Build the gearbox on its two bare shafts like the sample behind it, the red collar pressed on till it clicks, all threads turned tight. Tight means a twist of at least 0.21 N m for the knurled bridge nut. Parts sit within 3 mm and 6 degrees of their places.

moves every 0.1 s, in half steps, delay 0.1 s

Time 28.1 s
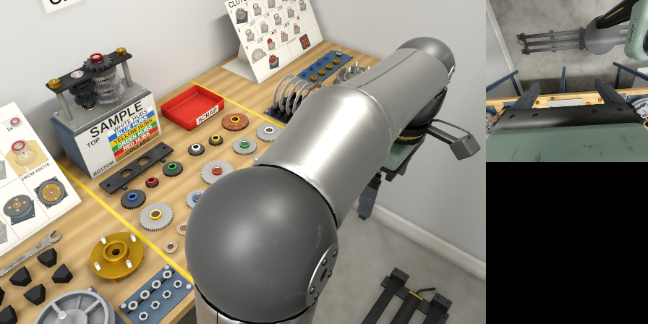C544 R554625363500600500433500425110e501554291

hold
B500497500
B500488500
B500477500
B500465500
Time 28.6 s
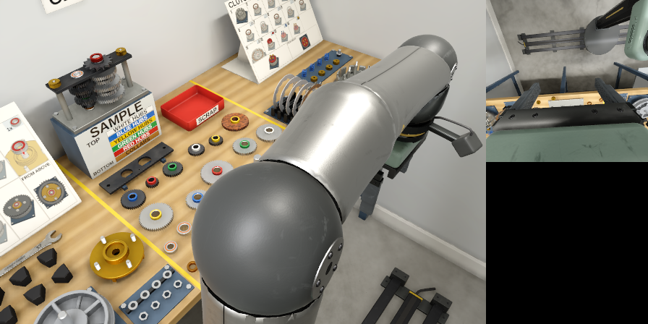C544 R557625367500600500433500425110e504554295

B500456499
B500448499
B500442499
B500438500
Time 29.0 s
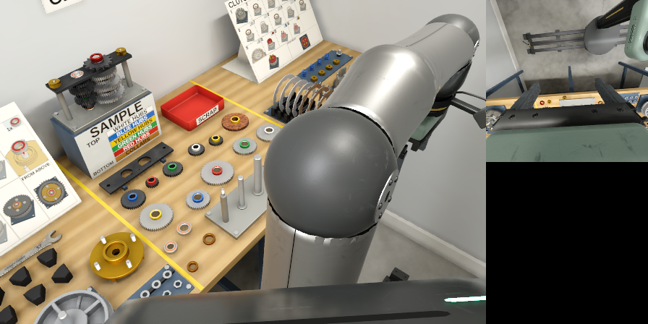C544 R573625384500600500433500426110e519554312

B500436500
B500437499
B500440499
B500445500
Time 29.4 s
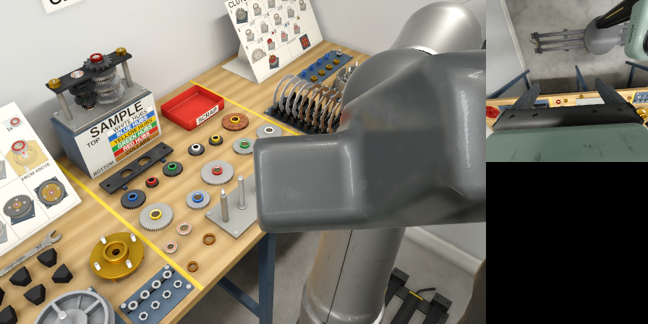C544 R592625405500600500433500426110e538554333

B500451500
B500459499
B500469499
B500480500
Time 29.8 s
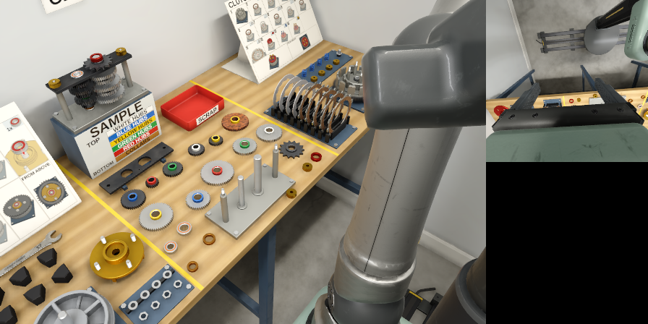C544 R605625419500600500433500426110e551554347

B500491500
hold
hold
hold
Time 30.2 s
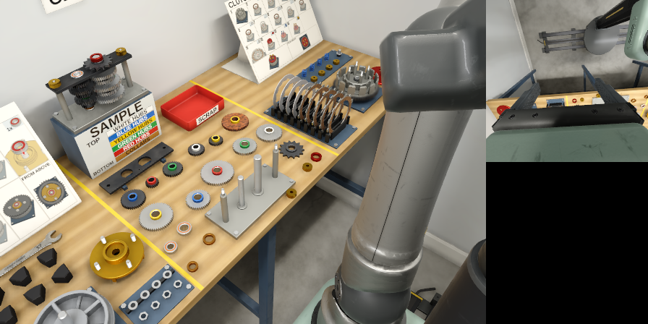C544 R606625420500600500433500426110e552554349

hold
R486504496
R469510493498500499500
R443518486497498497500
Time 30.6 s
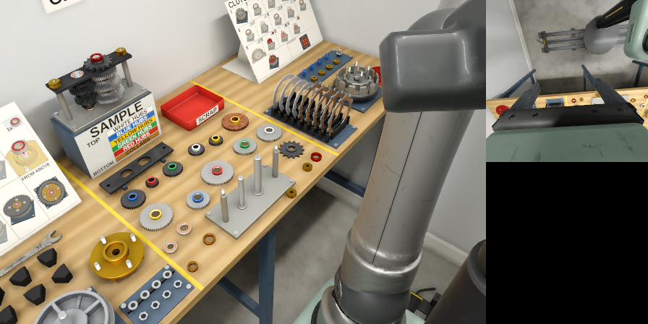C544 R603626420501600499433500426110e552553346

R423528481496498495500
R414530478496500493500
R410532477494500493460
R409534475492498494460
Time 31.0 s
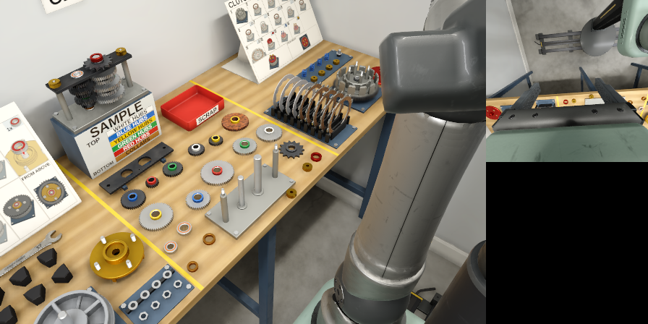C544 R584633415505600496434501425101e551552335

R409536475492498494460
R411536476494498493475
R413536476494498493500
R411538475492498494500
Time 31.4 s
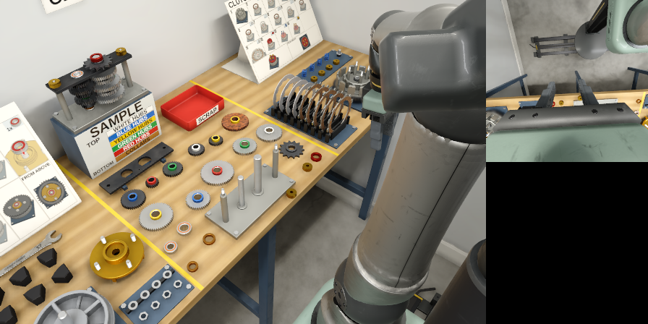C544 R564641409511599491435501424046e551552330

R411538475491498492500
R413538474493498492500
R413538474494498493500
R413540474492498494500
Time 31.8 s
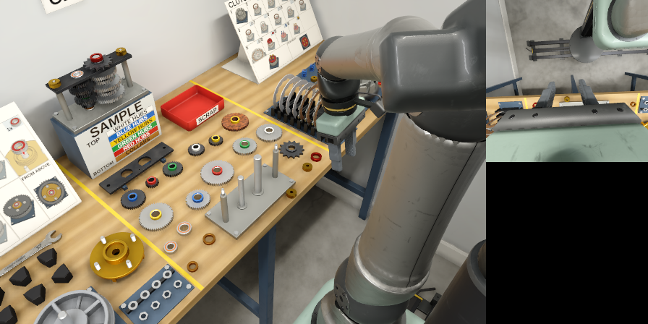C544 R544650403518597486436501423046e549552332

R415540473491498492500
R415540475493498492500
R413540476493498492500
R411540476492500494500
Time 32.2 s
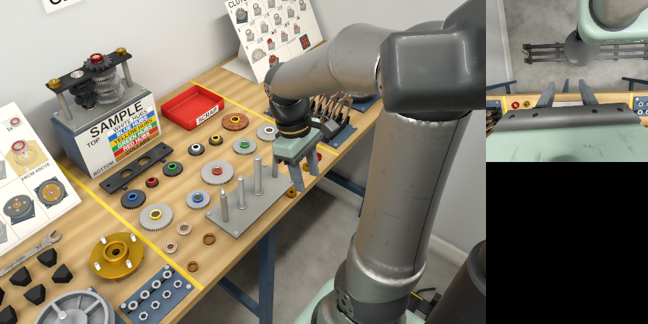C544 R525659397525595481437501422046e542553341

R411540476492500494500
R414540478493498492500
R413542480494498493500
R412542485494498493500
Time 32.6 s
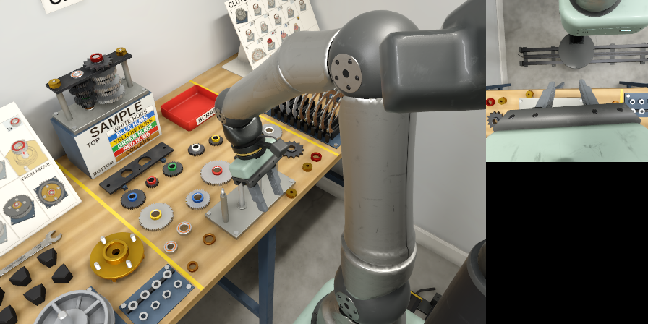C544 R505668392531592476438500421046e531556353

R412542487494498493500
R410542494494498493500
R412542499494498493500
R421546509494500495500
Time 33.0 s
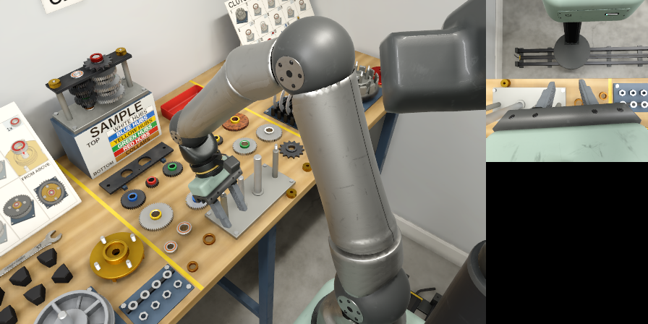C544 R485677390537589472440500420046e515564365

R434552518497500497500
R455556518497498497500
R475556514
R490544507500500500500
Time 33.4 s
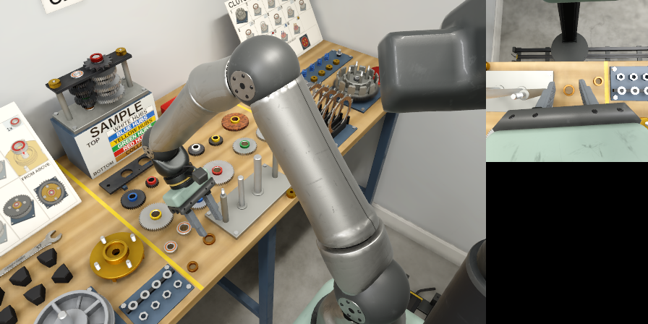C544 R475689394540587470440500420046e503574375

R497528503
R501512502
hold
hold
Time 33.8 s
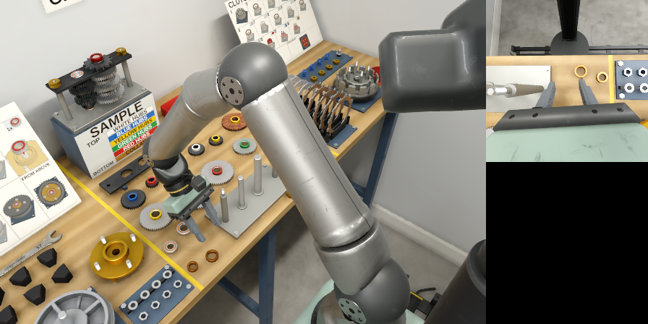C544 R474693394540587470440500420046e501576376

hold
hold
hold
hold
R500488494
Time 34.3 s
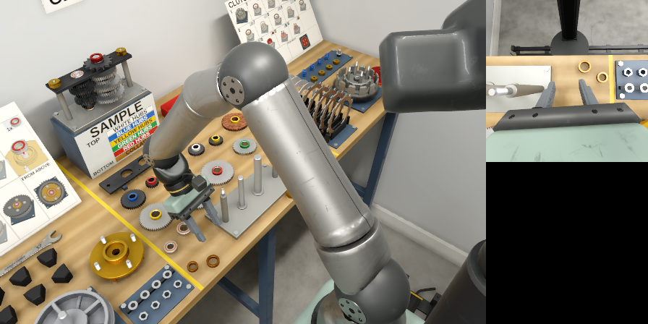C544 R474693394540587470440500420046e501576376

R500478485
R505478461500494500500
R511484440500488500500
R511498438500488500500
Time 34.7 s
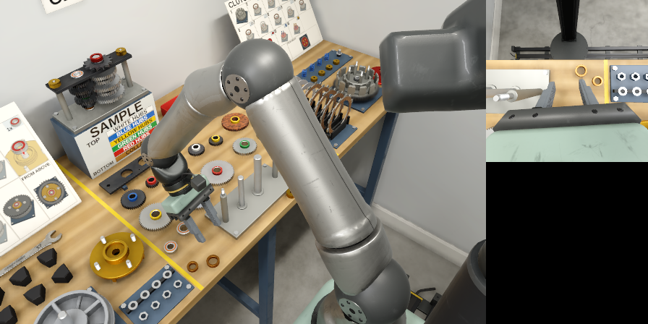C544 R475689388541587471442500418046e504571371

R510512451499492498500
R506520471499496498500
R502522487
R499514498
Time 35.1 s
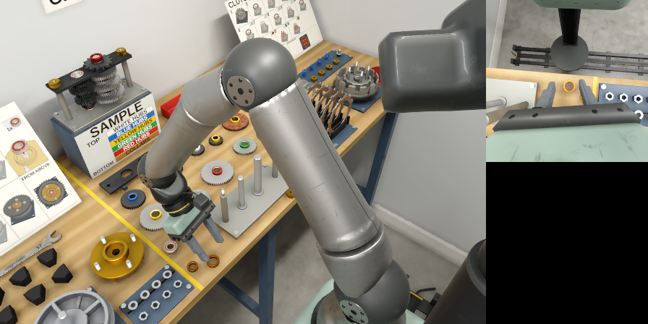C544 R477692379543587474447501415046e502571369

R500504500
hold
hold
hold
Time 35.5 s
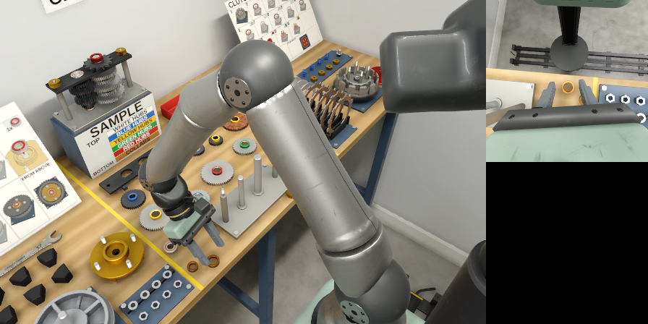C544 R477693379543586474447500415046e502571369

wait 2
R500508500
R499518498
R499524498
R502528499
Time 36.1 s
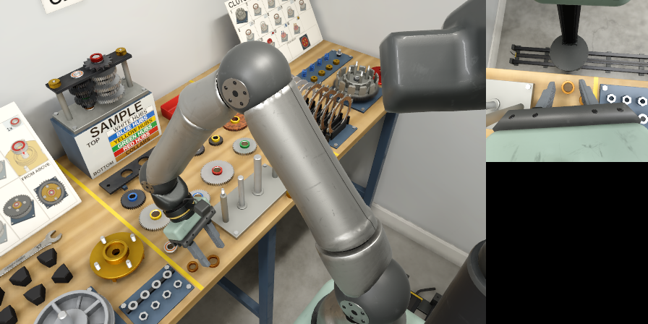C544 R477696378543586474447500415046e500573370

R502524499
R500518500
R500510500
hold
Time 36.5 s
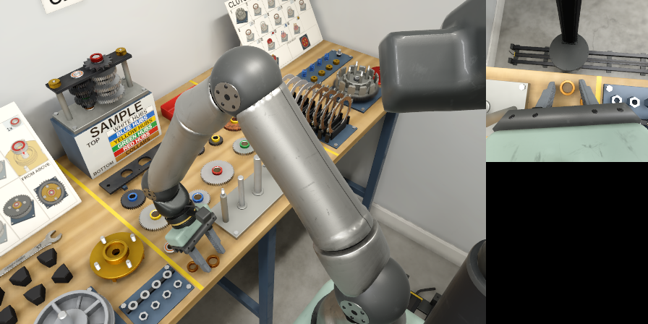C544 R477700378543586474447500415046e498575372

hold
R500500500500500500472
hold
hold
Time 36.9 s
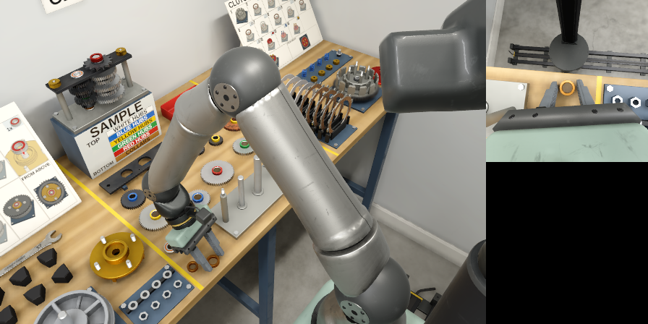C544 R477701378543586473447500415030e498575372

hold
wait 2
R501484502
R506464507
R518440520500502500500
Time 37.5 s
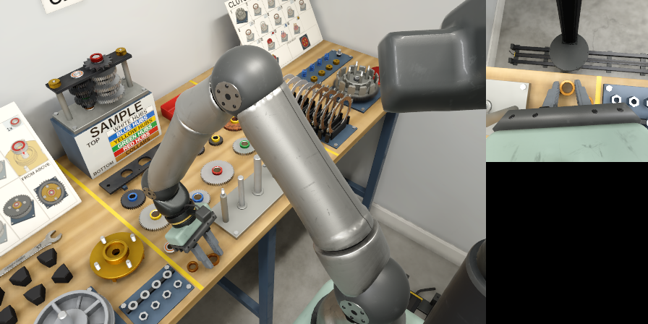C544 R478697379543587474447500415030e501573370

R530422537500506500500
R540420551500508500500
R549426558500508500500
R553434565500508500500
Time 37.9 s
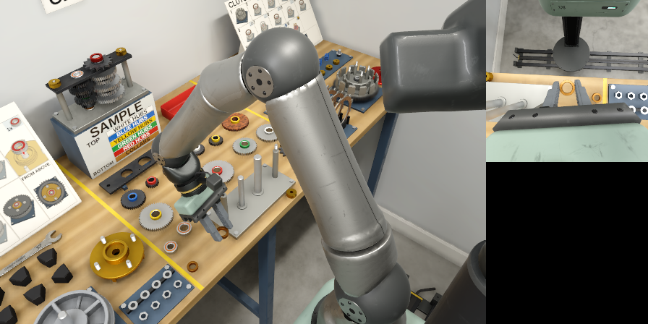C544 R486680389541587472442500418030e513565366

R552440570499508498500
R548448577499508498500
R544454585500508500500
R538462591500508500500
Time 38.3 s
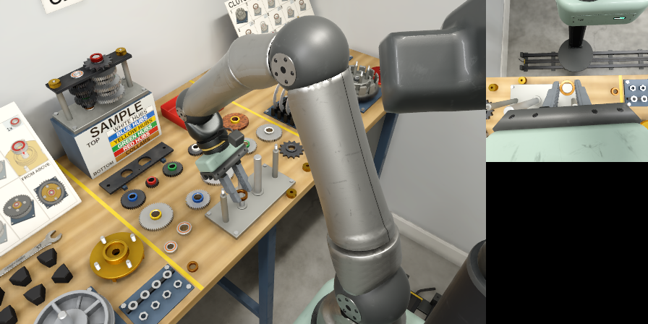C544 R497667407539587469437500422030e520563368

R534468592500506500500
R530476587499506498500
R526484574e506520540
R517498551502502499500
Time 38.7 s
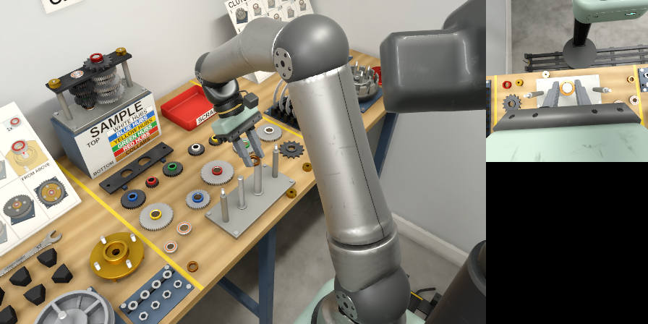C544 R504662426538586466434500425030e521567377

R511506528
R503506511
hold
hold
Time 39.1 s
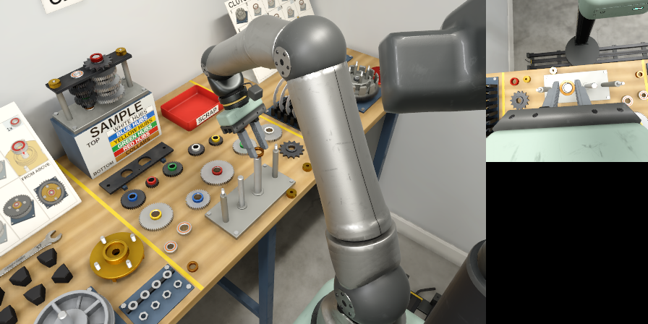C544 R505663430537587467433500426030e521569379

hold
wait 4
R500508500
R500514500
R500518500
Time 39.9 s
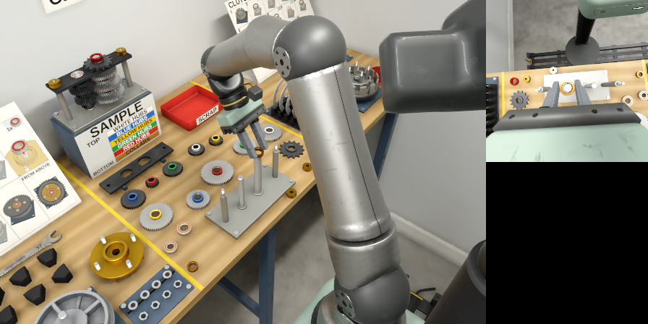C544 R505664430537587467433500425030e521569380

R500522500
R500536500
R500552500
R500562500
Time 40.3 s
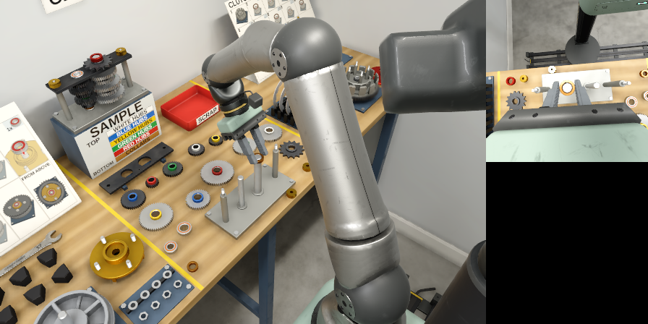C544 R505671430537587467433500425030e519572383

R500566500
R500568500
R500568500
R500562500
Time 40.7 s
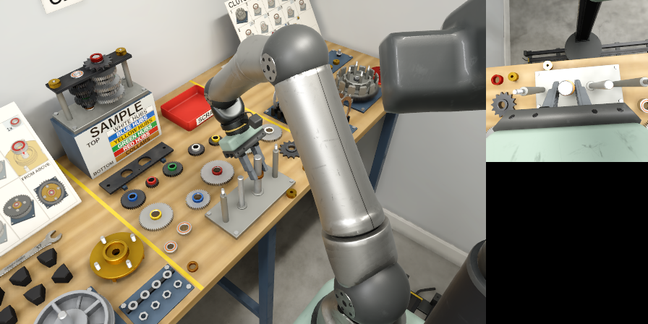C544 R505686429538587467433500425030e516577389

R500552500
R500536500
R500522500500500500513
R500510500
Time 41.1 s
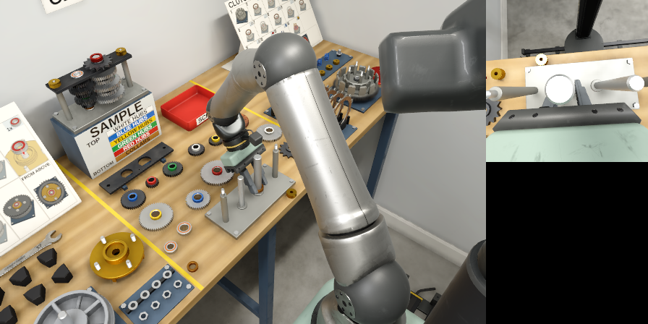C544 R505696429538587467433500425035e514582393

R500504500
hold
hold
hold
R492488509
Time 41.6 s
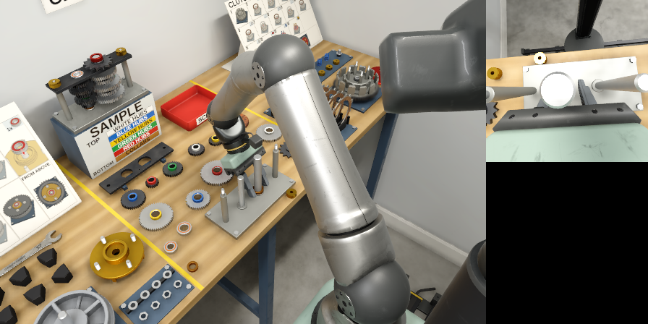C544 R505697429538587467433500425043e513582393

R482474516
R468460524
R457452525
R454464506
